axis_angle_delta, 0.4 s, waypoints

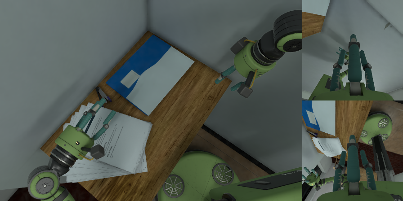R 404 -16 1035, 6 22 -97, -6 -97 -23, 49. L 392 365 1057, 71 -69 -13, 65 58 50, 49. Camera 190 265 1589, 34 -6 -94, -22 -98 -1

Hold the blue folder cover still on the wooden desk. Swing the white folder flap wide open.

right position: -0.1 2.8 -2.4; rotation: 0.94 -0.12 -0.32 6.2; gripper: 3.3
left position: 3.1 -1.3 -2.9; rotation: 0.71 -0.31 -0.63 21.1; gripper: 3.3
